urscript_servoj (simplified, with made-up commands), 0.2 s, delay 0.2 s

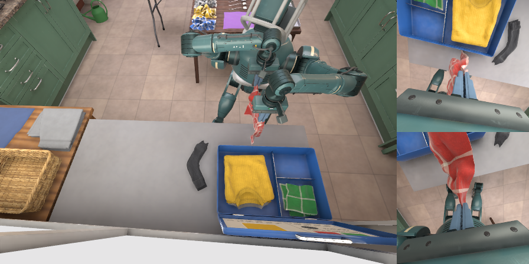R joints 129 15 -79 102 132 -99 81, 273 7 1103, -1 0 -100, 24 -97 -1, 2. L joints 123 17 -92 75 -60 105 77, 452 55 1099, 0 -1 -100, 25 -97 1, 2. Torso joints 277. Base. Camera 882 -45 1725, -42 -18 -89, -30 95 -5
right: servoj([2.2549, 0.2545, -1.3856, 1.7792, 2.3115, -1.7321, 1.4120])
right: rq_move(251)
left: servoj([2.1514, 0.3007, -1.5986, 1.3173, -1.0486, 1.8324, 1.3375])
left: rq_move(250)
set_torso([0.277])
set_base([0.000, 0.000, 0.0000])

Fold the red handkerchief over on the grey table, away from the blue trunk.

right: servoj([2.2558, 0.2545, -1.3851, 1.7800, 2.3121, -1.7317, 1.4133])
right: rq_move(255)
left: servoj([2.1522, 0.3013, -1.5983, 1.3191, -1.0482, 1.8325, 1.3390])
left: rq_move(255)
set_base([0.018, -0.068, 0.0000])
